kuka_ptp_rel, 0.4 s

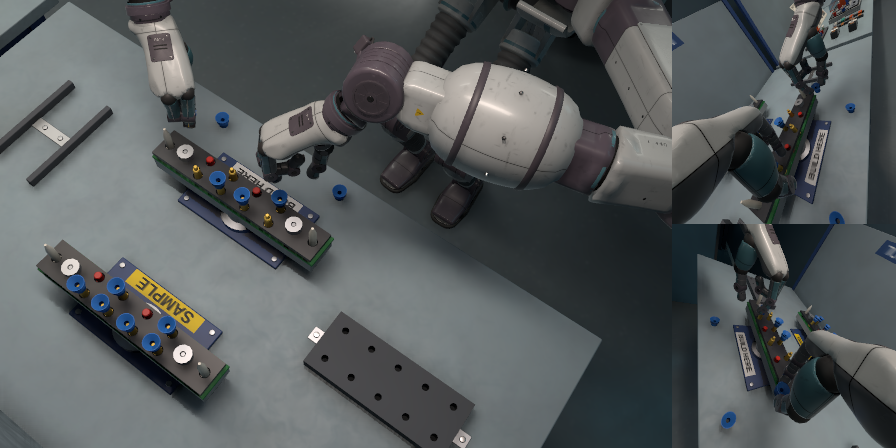R joints 140 61 -91 114 97 -60 5, 703 -180 124, -1 0 -100, 66 75 -1, 7, tips 21 38 152, 24 75 154, 9 55 79. L joints 142 47 -91 119 83 -63 33, 685 41 137, 2 2 -100, -74 68 0, 21, tips 21 -29 153, 22 -88 155, 8 -53 92. Torso joints 270. Base. Camera 1088 428 1058, -36 -27 -89, -63 78 2

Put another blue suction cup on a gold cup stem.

R: PTP_REL {A1 -0.29, A2 -9.87, A3 1.29, A4 -10.11, A5 5.92, A6 -0.92, A7 -9.89}
R: GRIP(0.0)
L: PTP_REL {A1 -1.23, A2 5.62, A3 -2.73, A4 11.81, A5 -10.47, A6 -2.75, A7 16.35}
L: GRIP(21.3)
SET_torso({t1 -2.1})
